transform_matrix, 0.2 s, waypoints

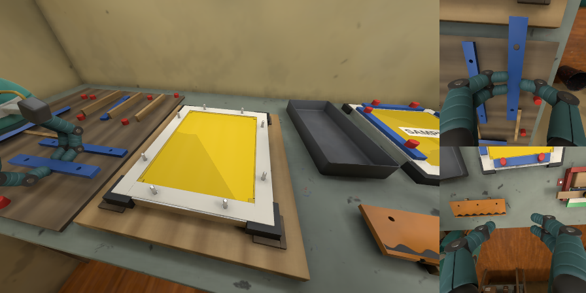R 334 -428 204, 0 0 -100, 1 -100 0, 60, tips 0 -39 145, 12 38 146, -12 38 146. L 300 330 48, 3 0 -100, -100 -1 -3, 14, tips 0 18 129, 12 -13 130, -12 -13 130. Base. Head 12 41. Camera 190 17 247, 74 15 -66, 20 -98 0
right matrix: 1.000 0.005 -0.002 0.334 0.005 -1.000 -0.003 -0.428 -0.002 0.003 -1.000 0.204; gripper: 0.060; thumb: 0.000 -0.039 0.145; index: 0.012 0.038 0.146; middle: -0.012 0.038 0.146
left matrix: 0.011 -0.999 0.030 0.300 -1.000 -0.011 -0.002 0.330 0.002 -0.030 -1.000 0.048; gripper: 0.014; thumb: 0.000 0.018 0.129; index: 0.012 -0.013 0.130; middle: -0.012 -0.013 0.130
base: 0.000 0.000 0.000
head: 0.201 0.722

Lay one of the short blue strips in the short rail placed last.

right matrix: 1.000 0.005 -0.003 0.334 0.005 -1.000 -0.003 -0.428 -0.003 0.003 -1.000 0.203; index: 0.012 0.038 0.147; middle: -0.012 0.038 0.147
left matrix: 0.011 -1.000 0.018 0.298 -1.000 -0.010 0.005 0.270 -0.004 -0.018 -1.000 0.071; gripper: 0.000; thumb: 0.000 0.001 0.118; index: 0.012 0.001 0.122; middle: -0.012 0.001 0.122
head: 0.201 0.721
